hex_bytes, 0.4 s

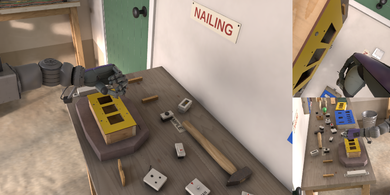R -45 437 576, 82 20 -54, 55 2 84, 0, tips 18 43 103, 20 52 102, 6 34 92, -8 29 69, -17 31 61. Base. Camera 601, 2 62 79, 100 -3 0

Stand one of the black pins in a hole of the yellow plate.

7E97C187F7C47F47EAFFF800800800800800800800800800800800800800800800800800800
